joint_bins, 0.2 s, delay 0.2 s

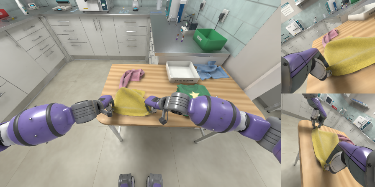R joints 67 47 -72 122 34 -55 31, 419 -54 821, 3 3 -100, 72 69 4, 0, tips 15 39 124, 16 56 125, 7 45 63, -10 43 56. L joints 61 60 -69 128 14 -64 78, 436 164 823, 7 -10 -99, -100 1 -7, 0, tips 16 -40 123, 16 -57 124, 7 -45 63, -10 -43 56. Torso joints 434. Base. Head 0 52. Camera 161 0 1310, 62 0 -78, 0 -100 0

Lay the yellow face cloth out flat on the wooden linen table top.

128 128 128 128 128 128 128 18 128 122 129 127 133 129 127 128 130 128 128 131 128 128 128 128 128 128 128 0 128 128 128 128 128 128 128 128 128 128 128 128 128 128 128 128 128 128
